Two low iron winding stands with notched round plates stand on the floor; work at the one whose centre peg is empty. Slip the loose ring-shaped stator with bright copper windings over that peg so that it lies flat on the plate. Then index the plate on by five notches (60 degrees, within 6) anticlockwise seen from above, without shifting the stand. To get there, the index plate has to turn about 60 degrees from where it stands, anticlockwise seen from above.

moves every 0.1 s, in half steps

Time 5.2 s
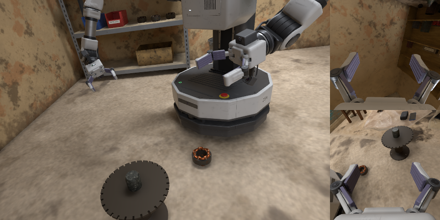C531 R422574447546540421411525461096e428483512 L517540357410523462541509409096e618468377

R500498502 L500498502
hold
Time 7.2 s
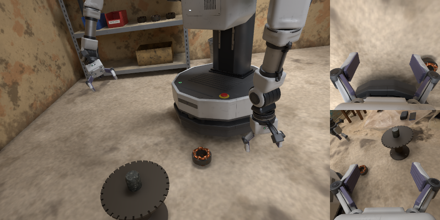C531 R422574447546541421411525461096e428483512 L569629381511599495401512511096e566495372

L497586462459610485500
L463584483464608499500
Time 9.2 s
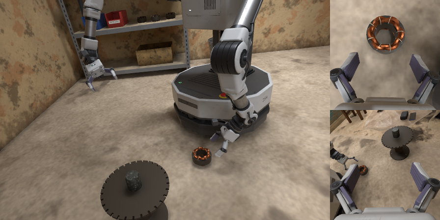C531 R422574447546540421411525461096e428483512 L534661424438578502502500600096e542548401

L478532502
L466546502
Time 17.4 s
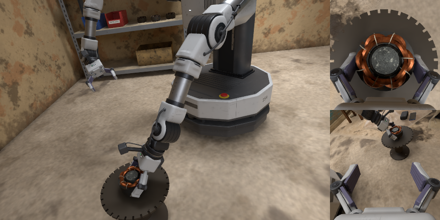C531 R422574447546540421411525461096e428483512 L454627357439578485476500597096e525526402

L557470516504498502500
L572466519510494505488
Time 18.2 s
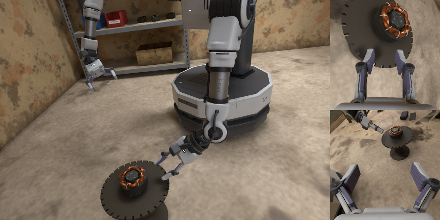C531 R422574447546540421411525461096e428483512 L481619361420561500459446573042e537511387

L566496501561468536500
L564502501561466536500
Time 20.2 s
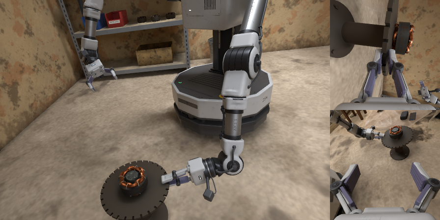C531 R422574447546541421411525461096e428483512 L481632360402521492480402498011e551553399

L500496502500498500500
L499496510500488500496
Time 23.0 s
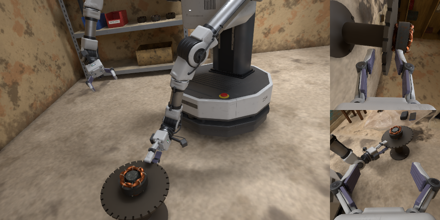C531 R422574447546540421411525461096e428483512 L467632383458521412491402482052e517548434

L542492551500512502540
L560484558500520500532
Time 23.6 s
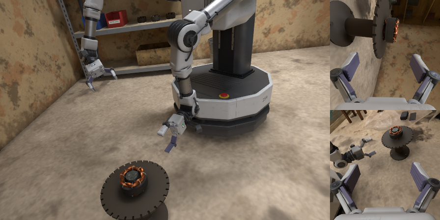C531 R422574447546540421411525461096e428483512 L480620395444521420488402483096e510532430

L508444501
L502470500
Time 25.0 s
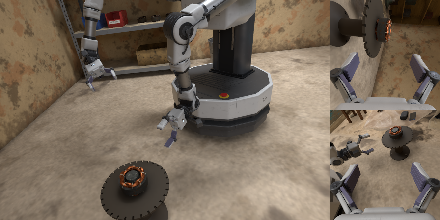C531 R422574447546540421411525461096e428483512 L480615394444520420488402484096e507525430

hold
hold
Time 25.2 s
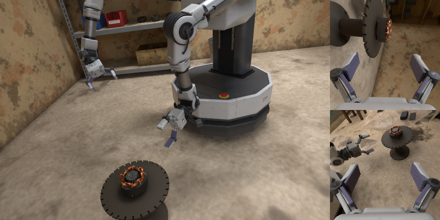C531 R422574447546540421411525461096e428483512 L480615394444520420488402484096e507525430

hold
hold
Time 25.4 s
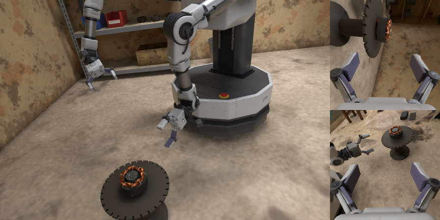C531 R422574447546540421411525461096e428483512 L480615394444520420488402484096e507525430

hold
hold
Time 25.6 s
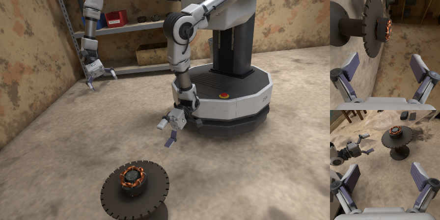C531 R422574447546540421411525461096e428483512 L480615394444520420488402484096e507525430

hold
hold
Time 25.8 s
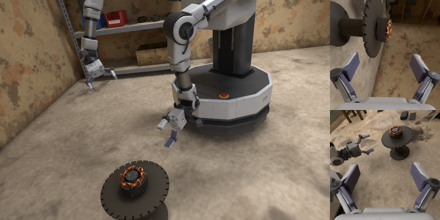C531 R422574447546540421411525461096e428483512 L480615394444520420488402484096e507525430

hold
hold
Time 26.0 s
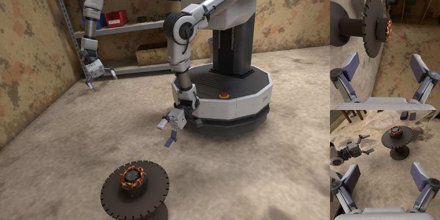C531 R422574447546540421411525461096e428483512 L480615394444520420488402484096e507525430

done
